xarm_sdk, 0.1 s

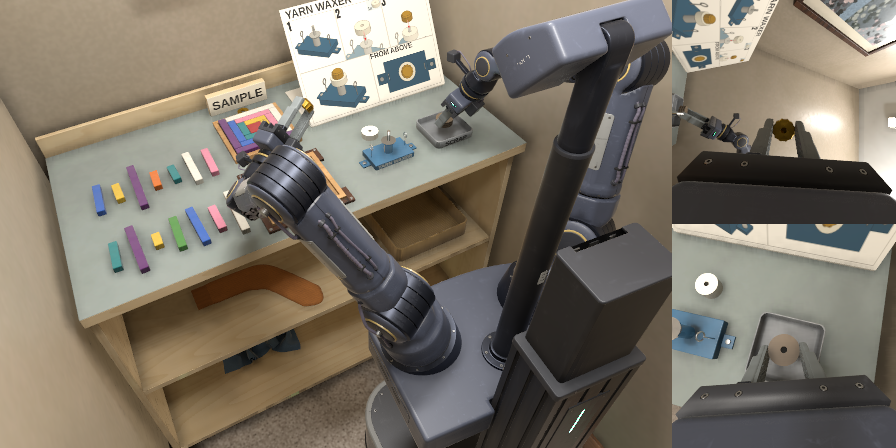R 526 -165 900, 44 19 -88, 39 -92 0, 42. L 474 223 1079, 52 -74 42, -5 47 88, 30. Camera -449 482 1742, 65 -22 -73, -37 -93 -5
right.set_servo_cartesian([525.8, -164.8, 900.2, -180.0, -28.8, 22.8])
right.set_gripper_position(328)
left.set_servo_cartesian([473.8, 222.7, 1079.2, 64.4, 11.7, 29.2])
left.set_gripper_position(233)

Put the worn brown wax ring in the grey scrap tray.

right.set_servo_cartesian([526.0, -165.0, 878.4, -179.9, -28.8, 22.8])
right.set_gripper_position(267)
left.set_servo_cartesian([474.1, 222.6, 1079.3, 64.3, 11.8, 29.1])
left.set_gripper_position(156)
